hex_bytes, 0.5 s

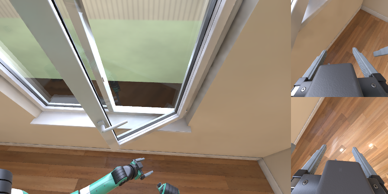R 100 845 15, 0 100 0, 54 0 -84, 80. L 9 829 159, 54 78 32, 58 -8 -81, 80. Base. Camera 1828, 0 74 67, 100 0 0

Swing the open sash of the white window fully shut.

800800800800800800000A1A6FC6307E3D78550000800800800
